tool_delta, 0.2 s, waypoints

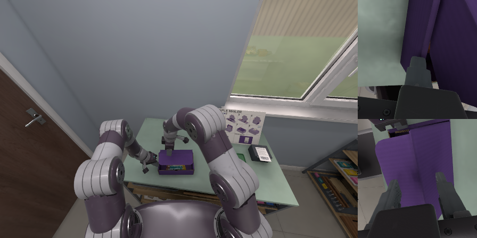R -58 640 406, -9 100 4, 1 -4 100, 54. L -151 799 389, 43 90 9, 90 -43 1, 0. Base. Camera 889, 0 69 73, 100 0 0

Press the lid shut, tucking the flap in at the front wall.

R501501501500500500526 L499498505501500500500 B500500500
